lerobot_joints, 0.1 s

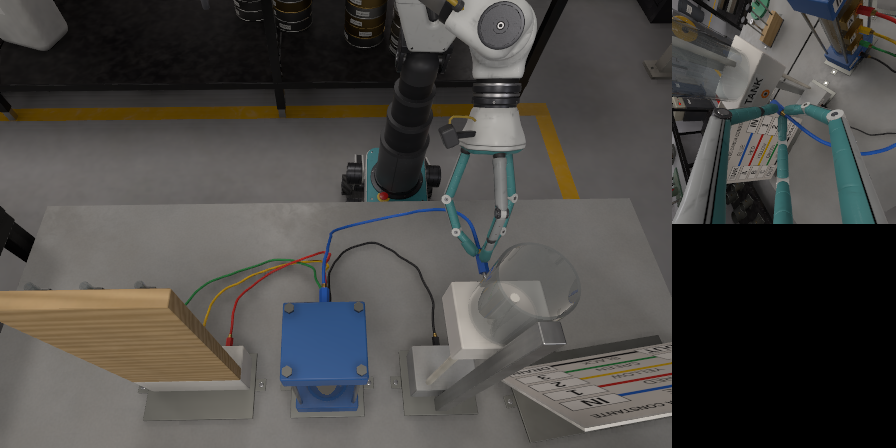R joints 135 18 -123 91 -88 55 68, 687 7 1167, 67 4 -74, -74 -5 -67, 9, tips 0 -17 200, 8 2 199, -8 2 198. Torso joints 354. Base. Camera 980 -196 1738, -50 -2 -87, -4 100 0
{"j1.pos": 135.5, "j2.pos": 18.4, "j3.pos": -123.2, "j4.pos": 90.7, "j5.pos": -88.1, "j6.pos": 55.0, "j7.pos": 68.2, "grip.pos": 5, "thumb_x.pos": 0.0, "thumb_y.pos": -16.8, "thumb_z.pos": 199.9, "index_x.pos": 8.0, "index_y.pos": 2.0, "index_z.pos": 198.6, "middle_x.pos": -7.9, "middle_y.pos": 1.8, "middle_z.pos": 198.4, "t1.pos": 353.6, "forward.pos": 0.0, "left.pos": 0.0, "turn_left.pos": 0.0}

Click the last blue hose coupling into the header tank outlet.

{"j1.pos": 134.2, "j2.pos": 18.2, "j3.pos": -123.1, "j4.pos": 88.0, "j5.pos": -87.7, "j6.pos": 54.7, "j7.pos": 65.9, "grip.pos": 5, "thumb_x.pos": 0.0, "thumb_y.pos": -16.4, "thumb_z.pos": 199.2, "index_x.pos": -8.3, "index_y.pos": -1.3, "index_z.pos": 192.6, "middle_x.pos": 8.7, "middle_y.pos": -1.3, "middle_z.pos": 192.6, "t1.pos": 353.6, "forward.pos": 0.1, "left.pos": 0.0, "turn_left.pos": 0.0}
